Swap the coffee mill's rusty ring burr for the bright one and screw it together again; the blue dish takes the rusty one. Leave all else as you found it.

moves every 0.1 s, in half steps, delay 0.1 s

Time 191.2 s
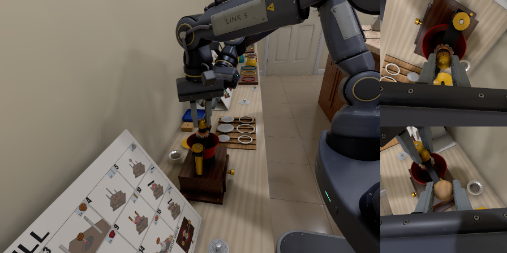C530 R506571397453564440421500561029e604500446 L502574376499600500401499486024e565498332

hold
L501498499500508500500
L501498499500546500500
L501498499500588500500
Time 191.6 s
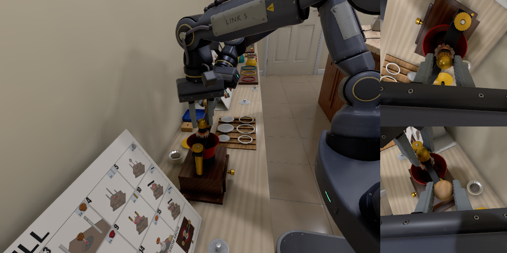C530 R506571397453564440421500561029e604500446 L502574376500600500401500487033e565498332

L500498497500612500500
L501498499500616500500
L501498499500616500500
L503500497500616500500
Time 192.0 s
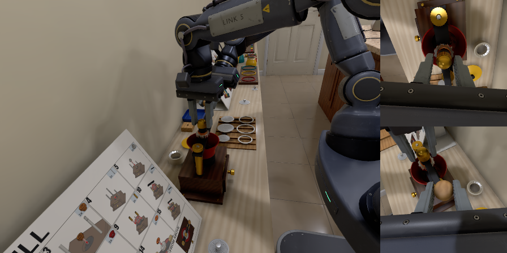C530 R506571397453564440421500561029e604500446 L502574376500600500416500555033e562499328

L501500499500616500500
L501498499500616500500
L501498499500618500500
L503498497500616500500
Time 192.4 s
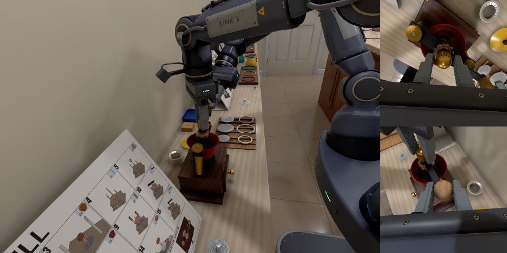C530 R506571397453564440421500561029e604500446 L502574376500600500485500599033e559500323

L503500500500618500500
L503500500500614500500
L501500499500614500500
L501498499500616500500
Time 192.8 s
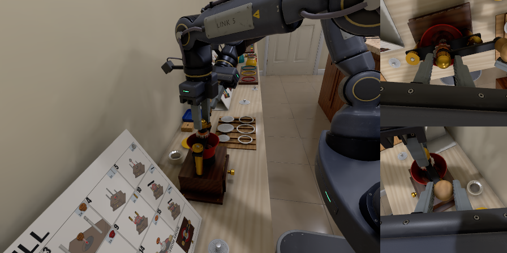C530 R506571397453564440421500561029e604500446 L502574376500600500563500578033e555501320

L501498499500616500500
L501498499500618500500
L503500497500616500500
L503500500500616500500
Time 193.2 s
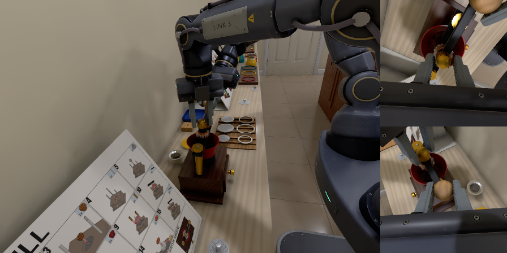C530 R506571397453564440421500561029e604500446 L502574376500600500600500505033e552503316

L503500500500616500500
L501498499500618500500
L501498499500616500500
L501500499500616500500
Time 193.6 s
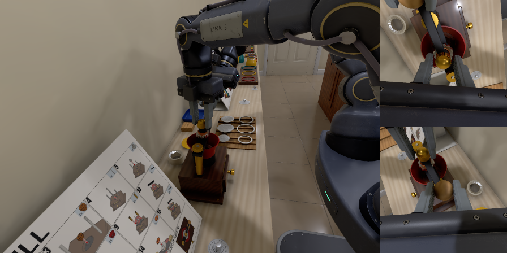C530 R506571397453564440421500561029e604500446 L502574376500600500571500429033e548506313

L501500499500614500500
L503498497500610500500e478518483
L501498499500570500500
hold
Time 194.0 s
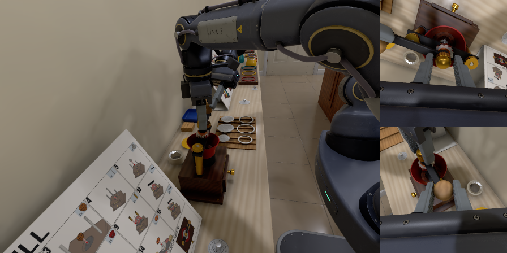C530 R506571397453564440421500561029e604499446 L502574376500600500497500400033e545509310

L503498500501504501500
L503498500501500501482
hold
hold
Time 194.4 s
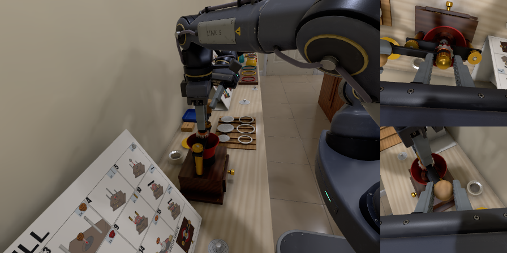C530 R506571397453564440421500561029e604499446 L502574376500600500484500401033e544510309

hold
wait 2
L501502499
L501506499500492500500
L501508499500454500500
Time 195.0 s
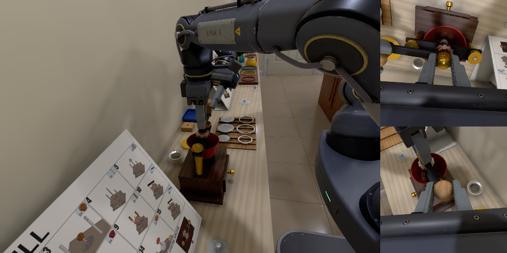C530 R506571397453564440421500561029e604499446 L502574376500600500484500401024e544510309

L501508499500410500500
L501508499500388500500
L501508499500382500500
L501508499500384500500
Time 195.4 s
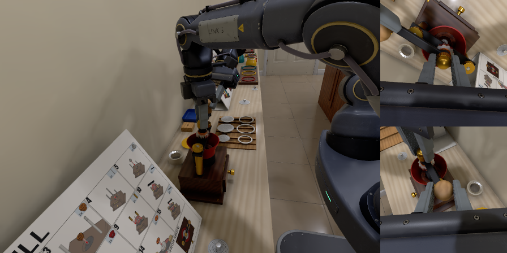C530 R506571397453564440421500562029e604499446 L502574376500600500536500407024e546507311

L503508497501384499500
L503508497501382499500
L504508498499382499500
L503508500499382499500
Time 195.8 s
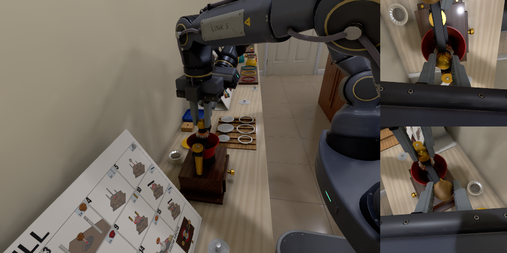C530 R506571397453564439421500561029e604499446 L502574376499600501593501463024e550504314

L503508497500380497500
L503508497501380499500
L503506497501382499500
L504506498499384499500
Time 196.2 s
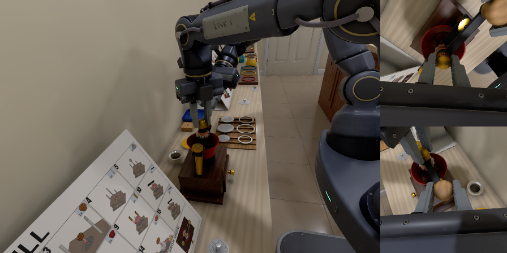C530 R506571397453564440421500561029e604499446 L502574376499600500589500545024e553502318

L504506498499384499500
L504506498501380499500
L504506498501382499500
L504506498501380499500
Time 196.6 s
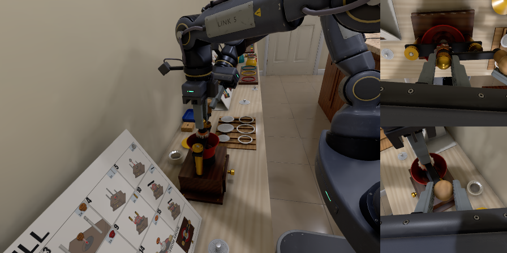C530 R506571397453564440421500561029e604499446 L502574376499600500537501593024e557500321

L504506498501382499500
L504506498501380499500
L503506500501382499500
L503506500500382500500
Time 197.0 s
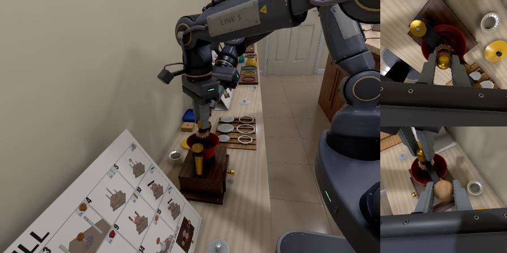C530 R506571397453564440421500561029e604499446 L502574376499600500456500590024e560499326

L503506500500384500500
L504506498501380499500
L503506500501390499500
L503502500500426500500
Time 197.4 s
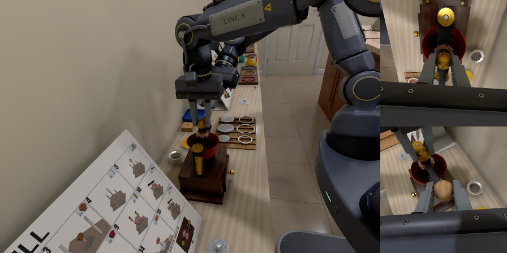C530 R506571397453564440421500562029e604499446 L502574376500600500402500518024e564498330

L503500500500472500510
L504498498500494500509
hold
hold
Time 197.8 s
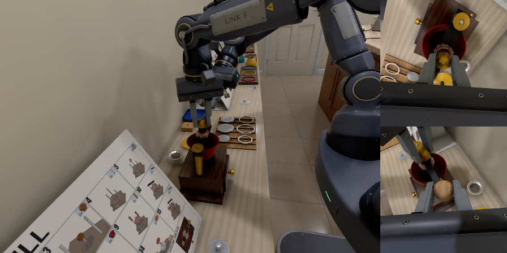C530 R506571397453564440421500561029e604499446 L502574376500600500401500485024e565498333

hold
hold
L501500499500508500500
L501500499500546500500
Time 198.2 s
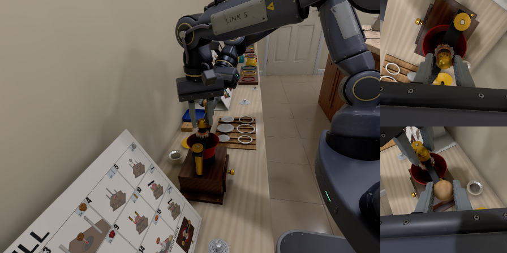C530 R506571397453564440421500561029e604499446 L502574376500600500401500485033e566498333

L501498499500588500500
L501498499501612499500
L501498499501616499500
L501500499500618500500
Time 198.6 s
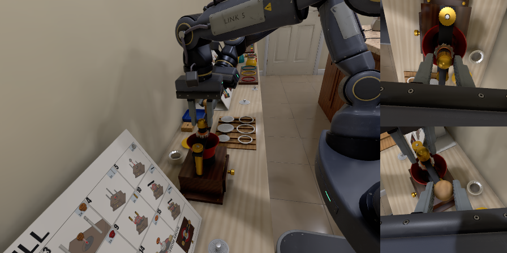C530 R506571397453564440421500561029e604499446 L502574376500600500407500536033e563498329

L501500499500614500500
L501500499500616500500
L501498499500618500500
L504498498500614500500
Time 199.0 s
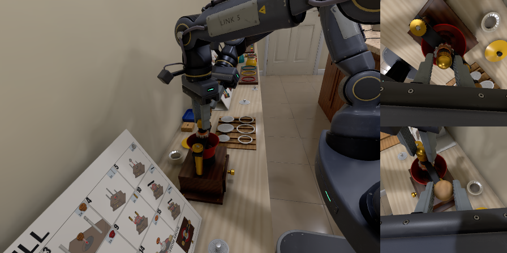C530 R506571397453564440421500561029e604499446 L502574376500600500465500594033e559499325

L503498497500616500500
L501498499500616500500
L501498499500616500500
L501500499500618500500
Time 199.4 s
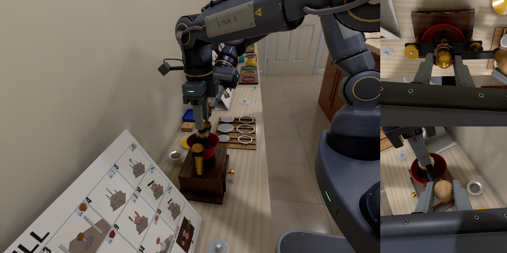C530 R506571397453564440421500561029e604499446 L502574376500600500545500589033e556501321

L501500499500616500500
L503500500500614500500
L503498500500618500500
L501498499500616500500
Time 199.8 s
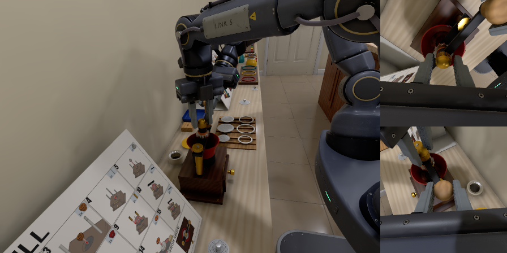C530 R506571397453564440421500561029e604499446 L502574376500600500597500525033e553502317

L501498499500616500500e476518482
L501500499500614500500
L501500499500614500500
L503498500500616500500
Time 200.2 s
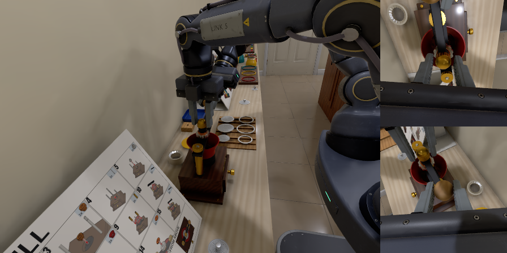C530 R506571397453564440421500561029e604499446 L502574376500600500584500445033e549506313

L503498500500616500500
L501500499500616500500
L503500497500608500500
L501498499500572500500
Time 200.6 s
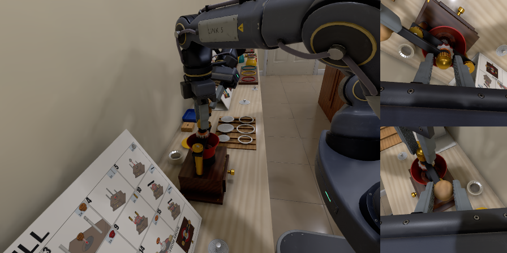C530 R506571397453564440421500561029e604499446 L502574376500600500517500401033e545508311

L501498499500528500500
hold
L503500500500500500482
hold
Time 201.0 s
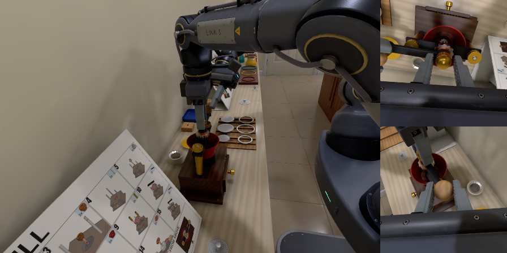C530 R506571397453564440421500561029e604499446 L502574376500600500484500401033e544510310

hold
hold
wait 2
L503502497
L501506499501492501500
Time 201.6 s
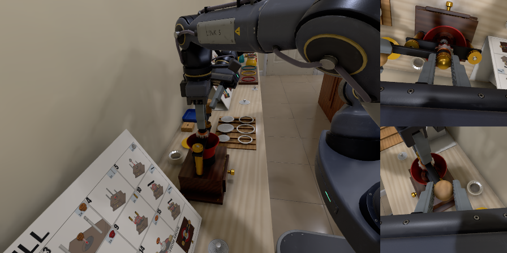C530 R506571397453564440421500561029e604499446 L502574376500600500485500401024e544510310

L501506499500454500500
L501506499500412500500
L501506499500390500500
L501506499500384500500
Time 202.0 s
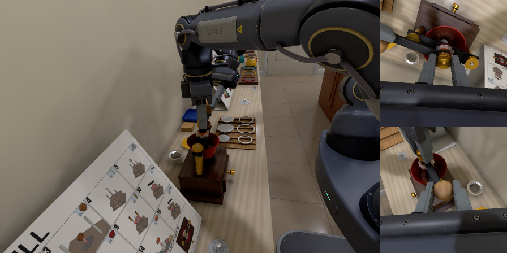C530 R506571397453564440421500561029e604499446 L502574376500600500516500401024e545508311

L501506499500382500500
L501506499500380500500
L501506499500382500500
L503506497500384500500
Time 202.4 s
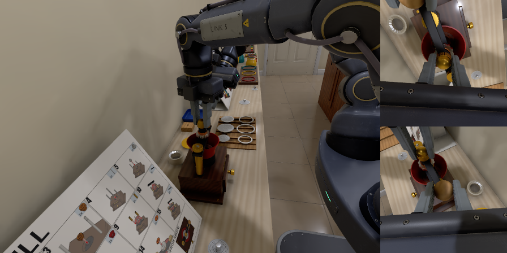C530 R506571397453564440421500561029e604500446 L502574376499600500584501445024e549505314

L503506497501382499500
L503506497501382499500
L501506499500382497500
L503506500499384499500
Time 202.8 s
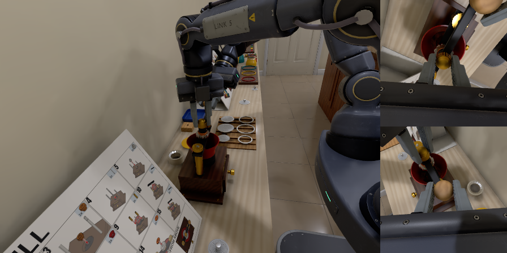C530 R506571397453564440421500561029e604500446 L502574376499600500597501526024e553503317

L504506498500380500500
L504506498500382500500
L504506498501382499500
L504506498501382499500
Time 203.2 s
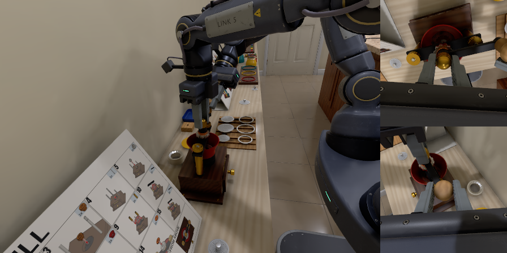C530 R506571397453564440421500561029e604500446 L502574376499600500546501589024e556501321

L504506498501382499500
L503506500501382499500
L503506500501380499500
L503506500501382499500
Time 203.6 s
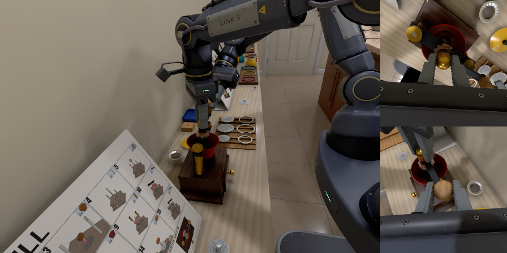C530 R506571397453564440421500561029e604500446 L502574376500600500465500594024e560499325

L503506500500380500500
L503506500500384500500e510500519
L503506500500380500500
L503506500500388500500
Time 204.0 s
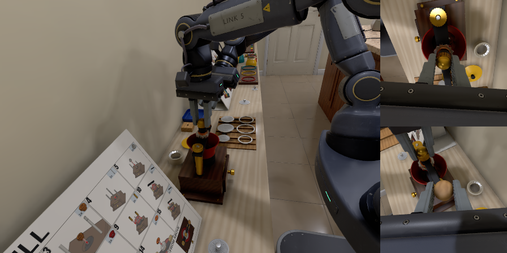C530 R506571397453564440421500561029e604500446 L502574376500600500407500537024e563499329

L503502500500430500500
L503498500501472499510
L503498500501494499509
hold
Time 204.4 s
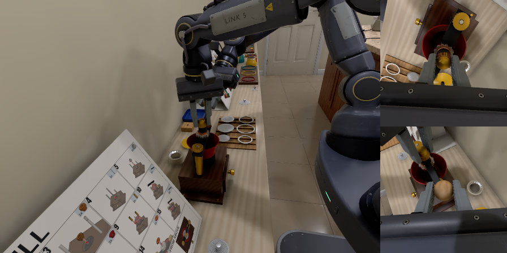C530 R506571397453564440421500561029e604500446 L502574376500600499401500485024e565499332

L504498498
hold
hold
L501498499500508500500
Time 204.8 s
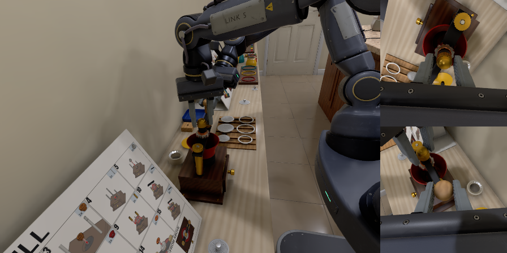C530 R506571397453564440421500562029e604499446 L502574376500600500401500485033e565498332

L501498499500546500500
L501498499501588501500
L500498497501612501500
L501500499500616500500
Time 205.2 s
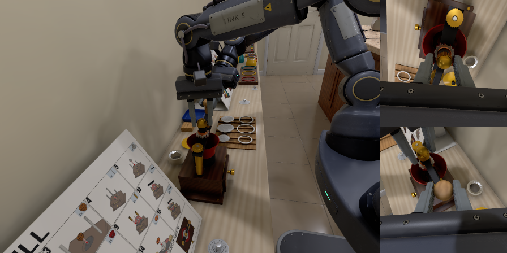C530 R506571397453564440421500561029e604499446 L502574376500600500401500517033e564499330

L501500499500618500500
L501500499500618500500
L503498497500614500500
L501498499500618500500
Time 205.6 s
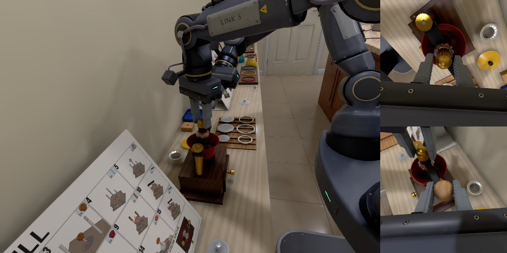C530 R506571397453564440421500561029e604499446 L502574376500600500446500584033e560499325

L501498499500618500500
L501500499500618500500
L504500498500616500500
L504498498500618500500
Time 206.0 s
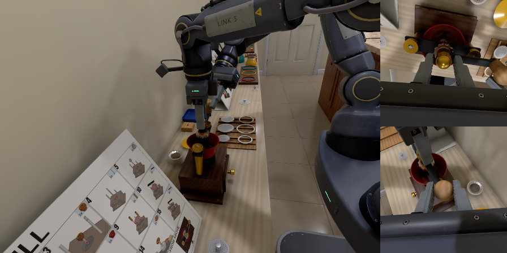C530 R506571397453564440421500561029e604499446 L502574376500600500526500597033e557501321

L501498499500614500500
L500498500500616500500
L501500499500616500500
L501500499500618500500
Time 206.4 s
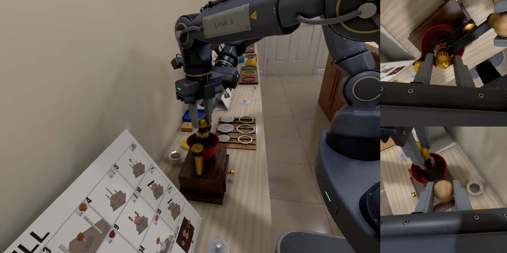C530 R506571397453564440421500561029e604499446 L502574376500600500589500545033e553502318

L503500497500616500500
L501498499500614500500
L503498500500618500500
L503498500500618500500
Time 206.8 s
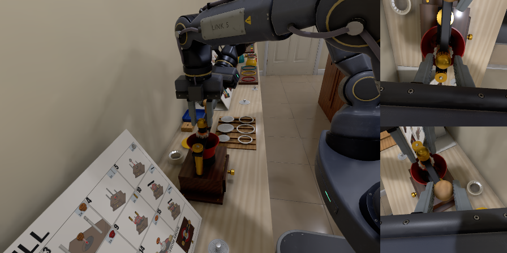C530 R506571397453564440421500561029e604499446 L502574376500600500593500464033e550505314

L501500499500618500500
L501500499500616500500
L501498499500616500500
L503498500500608500500
